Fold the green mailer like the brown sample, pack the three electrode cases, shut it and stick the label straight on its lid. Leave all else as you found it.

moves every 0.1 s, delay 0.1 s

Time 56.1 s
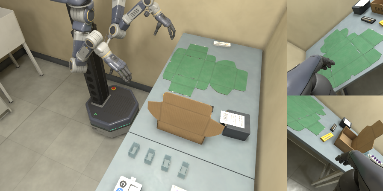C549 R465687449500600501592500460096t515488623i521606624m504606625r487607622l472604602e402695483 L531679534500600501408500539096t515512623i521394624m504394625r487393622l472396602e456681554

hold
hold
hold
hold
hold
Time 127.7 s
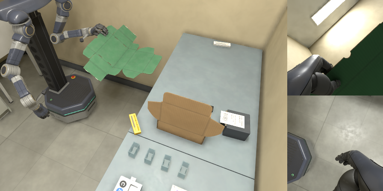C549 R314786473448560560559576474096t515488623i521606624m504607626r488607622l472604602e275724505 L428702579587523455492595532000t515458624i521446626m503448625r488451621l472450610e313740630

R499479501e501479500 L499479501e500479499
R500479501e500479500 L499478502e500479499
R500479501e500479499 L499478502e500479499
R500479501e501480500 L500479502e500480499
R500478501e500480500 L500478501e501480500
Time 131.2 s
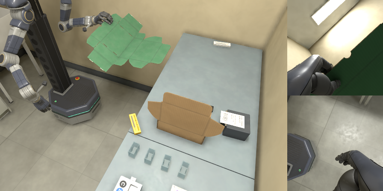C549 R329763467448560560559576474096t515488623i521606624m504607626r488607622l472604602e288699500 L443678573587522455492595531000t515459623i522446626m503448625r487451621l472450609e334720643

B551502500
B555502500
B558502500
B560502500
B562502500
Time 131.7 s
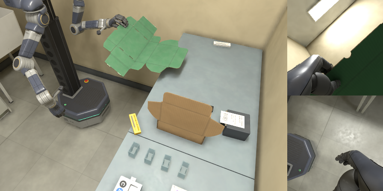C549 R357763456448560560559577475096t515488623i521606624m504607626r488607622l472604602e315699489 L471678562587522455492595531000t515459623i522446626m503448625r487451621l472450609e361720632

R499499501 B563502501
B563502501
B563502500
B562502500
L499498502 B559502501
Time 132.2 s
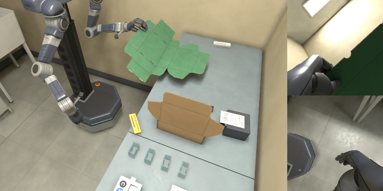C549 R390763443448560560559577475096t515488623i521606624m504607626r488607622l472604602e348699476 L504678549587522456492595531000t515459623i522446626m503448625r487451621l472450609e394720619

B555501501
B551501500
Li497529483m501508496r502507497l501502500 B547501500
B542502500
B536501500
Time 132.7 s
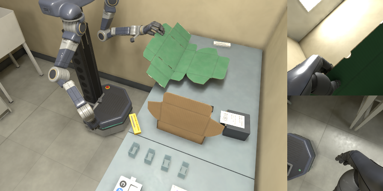C549 R417763432448560560559577475096t515488623i521606624m504607626r488607622l472604602e376699464 L531678538587522456492595532000t515459623i521446626m503448625r488451621l472450609e422720607

Lr501506497l501501499 B530501500
B523501500
B516501500
B509500500
hold
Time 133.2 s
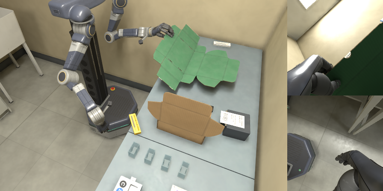C549 R430763427448560560559577475096t515488623i521606624m504607626r488607622l472604602e390699459 L544678533587523456492595532000t515459623i521446626m503448625r489451621l472450609e436720602

Lt500469484r500505497l502502499
hold
hold
hold
L500500501
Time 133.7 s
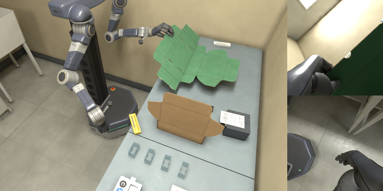C549 R430763427448560560559577475096t515488623i521606624m504607626r488607622l472604602e391699458 L544678533587522456492595531000t515459623i521446626m503448625r488450621l472450609e437720602

Le503501505
Lm501508495r501506497l501501500
Le506501507
hold
R500495502499500499500 L499501501
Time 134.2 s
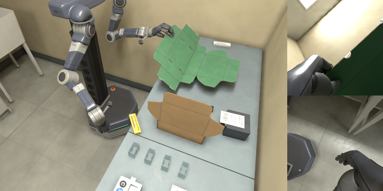C549 R430763427448560560559577475096t515488623i521606624m504607626r488607622l472604602e391699458 L544678533587522456492595531000t515459623i521446626m503448624r488450621l472450609e439721605

R502479503497498496500 L498510498e491498494
R503463503495496494500 L495518494499500500500
R505457504493495493500 L494521493498500500500
R508457507493495492500 L494522493498500499500
R510458508494495492500e490495502 L494523494498499499500
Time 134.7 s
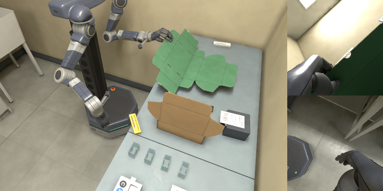C549 R432747428451570551568568472096t515488623i521606624m504607626r488607622l472604602e385699461 L542686530587522456491595530000t515459623i521446626m503448624r488450621l472450609e433719600

R511459509494495492500e492494500 L494523495498499500500
R513460510493494491500e494496500 L495523496498500500500e492496495
R515461511493494491500 L495524499498501499500e497499501
R517462513493495491500 L493524502499500498500e496499504
R519463514492494491500 L490523503499500498500l500502499e495498505
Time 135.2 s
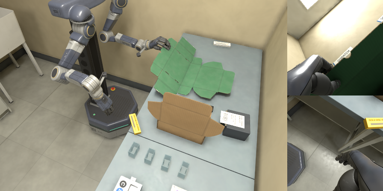C549 R440726433459584536581551473096t515488623i521606624m504607626r488607622l472604602e381697462 L539700527587520456492596528000t515458623i521446626m503448624r488451621l472450609e427716595

R520466515492494490500 L488522504499500498500e495498506
R522469516492494490500 L488522505499500498500e495499508
R526472518493494490500 L488521506499500498500e497499509
R528475520493494491500 L488521506499500498500e497499508
R529478521493495492500 L487521506r501504498l501499500
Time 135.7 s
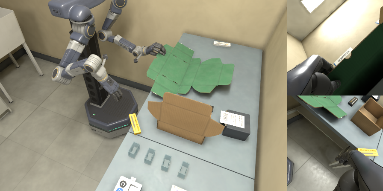C549 R455707442475595517593529477096t515488623i521606624m504607626r488607622l472604602e384695458 L532713529588515456496597526000t515459624i521446626m503449624r488452621l472452608e424715600

R530481522494495492500 L486521506500500498500
R531484523494495493500 L486520506500500498500
R532486523494496493500 L485519507499500498500r500502499
R533488524495496493500 L484518508
R530490522495496493500e518496489 L485516508499501499500
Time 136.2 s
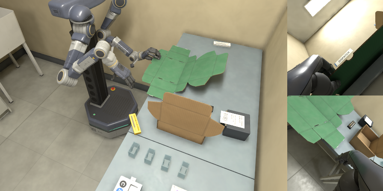C549 R473699454487599504598513483096t515488623i521606624m504607626r488607622l472604602e395694452 L524724533589512456500597524000t515459624i521446625m503449624r488452621l473451608e420713600

R517494513 L491508505t501467483m502507497
R504498505
L499500501501500500500
hold
hold
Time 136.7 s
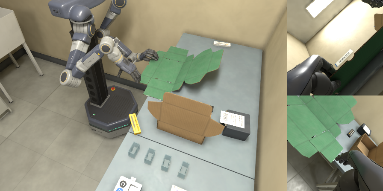C549 R478698457491600501598509485096t515488623i521606624m504607626r488607622l472604602e398693450 L522726534589511455501597524000t515459624i521446625m505449624r488452621l473451608e420713600

L499500500500500500500
hold
R499499501 L500501501
hold
L500500501
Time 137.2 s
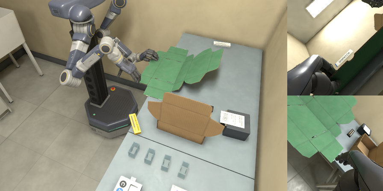C549 R477698457491600501598509485096t515488623i521606624m504607626r488607622l472604602e398693450 L522726533589510455501597524000t515459624i521446625m505449624r488452621l473451608e420713600

hold
hold
Rt507504501i500503499
Rt537527501i501511495m500509498r500503499l499501500
Rt557557487i504526485m500523494r498515494l497505497
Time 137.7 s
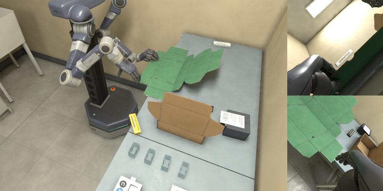C549 R477698457491600501598509485096t520491624i521608624m504607626r488607622l472604602e398693450 L522726533589510455501597524000t515459624i521446625m505449624r488452621l473451608e420713600

Rt550581467i505531477m500536484r497523489l494507495
Rt510587453i504524481m501531483r496526484l491515487
Rt485561464i502511489m501519487r497522483l491513488
Rt479530483i501505494m500511491r498513488l494510490
Rt487510496i501506493m500506494r499507492 Lt500467482r500501500
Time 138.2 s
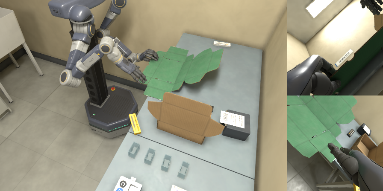C549 R477698457491600501598509485031t566597578i526638604m504649607r483641602l462618591e398693450 L522726533589510455501597524000t515459624i521446625m505449624r488452621l473451608e420713600

Rt492504499l499502497
R504502511l500500499
R512505527500502500500t497502499
R517507536500503500500i500500499l499504495
R519508537500503500500
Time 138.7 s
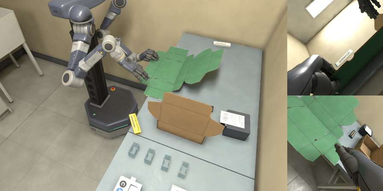C549 R481699465491600502598509483029t556603575i526641600m504653602r483645597l461618591e401694450 L522726533589510455501597524000t515459624i521446625m505449624r488452621l473451608e420713600

R519510536500503500500t501500499i500500499l499504495
R519511535i501504495e528501498
R520512534500502499500t500500499e529501500
R522513533500503499500e533502503
R522514533500503500500e535503505
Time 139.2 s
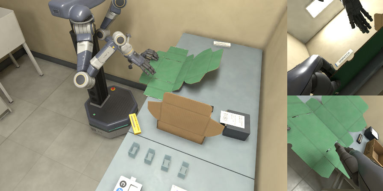C549 R492706484491600502597509478028t556604574i527640601m504653602r483645597l461620589e417696449 L522726533589510455501597524000t515459624i521446625m505449624r488452621l473451608e420713600

R522515532500503500500i500503496e534503507
R523517529499504498500t500500501
R524519527498505496500
R525520524498506495500
R526521521498506494500
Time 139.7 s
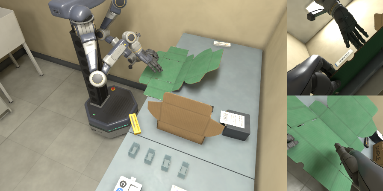C549 R506717501495600501595505469028t556604575i526640601m504653602r483645597l461620589e437699456 L522726533589510455501597524000t515459624i521446625m505449624r488452621l473451608e420713600

R528522518498506494500t501500500
R529523516499506495500e517504513
R521521511499504496500t501500500e510503509
R507518505499502496500t499500500e497505505
R499516502499500497500
